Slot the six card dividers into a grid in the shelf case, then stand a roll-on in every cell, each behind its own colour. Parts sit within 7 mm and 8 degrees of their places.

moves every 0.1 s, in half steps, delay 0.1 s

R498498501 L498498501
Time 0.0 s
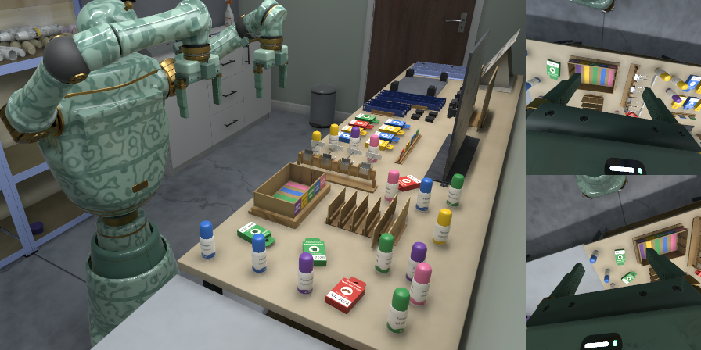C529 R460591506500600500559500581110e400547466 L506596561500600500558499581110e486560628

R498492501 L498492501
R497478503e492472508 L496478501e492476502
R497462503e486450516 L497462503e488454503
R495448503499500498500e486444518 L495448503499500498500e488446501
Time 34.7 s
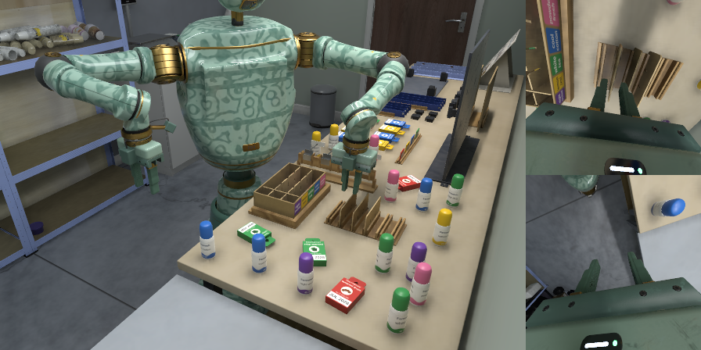C529 R426631476500600500580500439050e366566517 L560652503500600502585501447022e596580564

hold
hold
L498526501497502497500
L498552499495502495500
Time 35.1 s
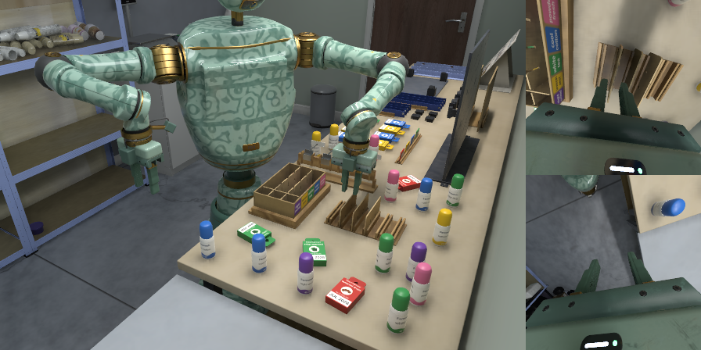C529 R426631476500600500580500439050e366566517 L561652503500600501585501447022e596580564

L499550498
L500536500
L501520502
hold
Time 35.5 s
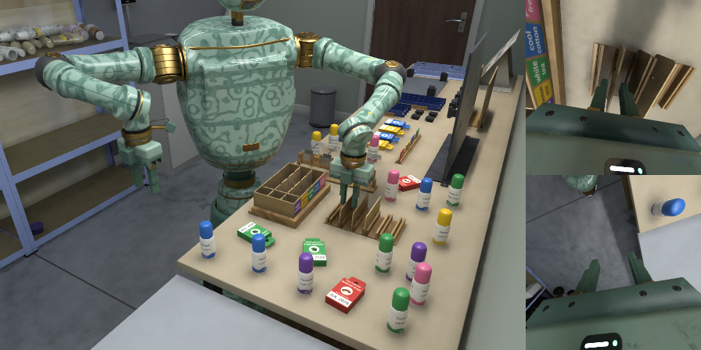C529 R426631476500600500580500439050e366566517 L560663503502600500585498447022e595586563

hold
L499498502500500500478
hold
hold
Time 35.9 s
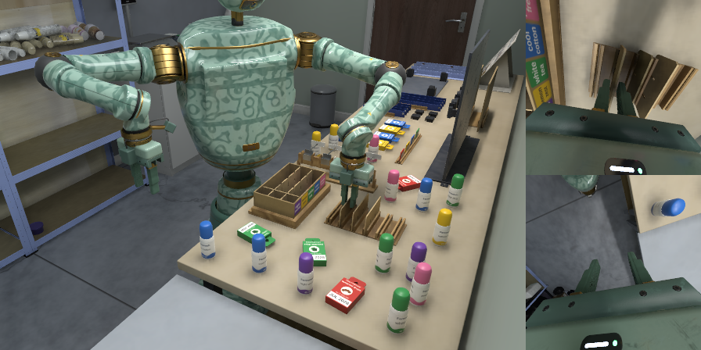C529 R426631476500600500580500439050e366566517 L560663503502600500585498447002e595586563

L500500500
L500496500
L500480500
L501458502
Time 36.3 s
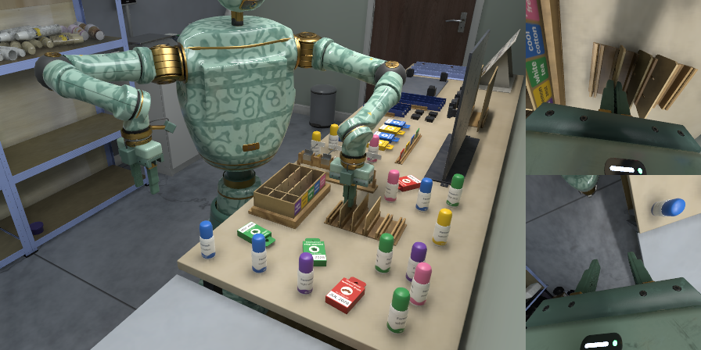C529 R426631476500600500580500439050e366566517 L560662503502600500585498447002e595586563

L501432502
L501416502500502500500
L498424501500508500500
L498442501502514499500
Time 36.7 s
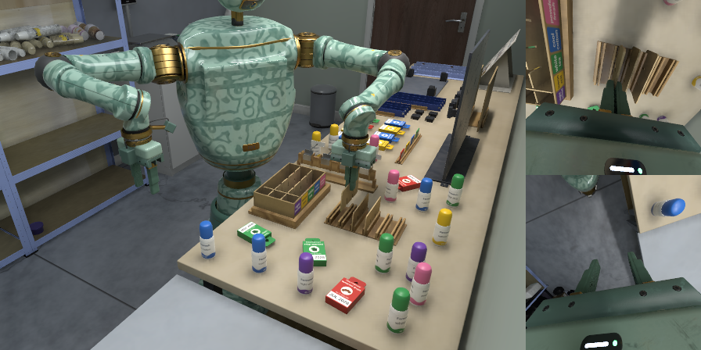C529 R426631476500600500580500439050e366566517 L560647503502600499584498446002e597578564

L499450502501524498500
L495452503499534498500
L486458508500536500500
L478466512500536500500
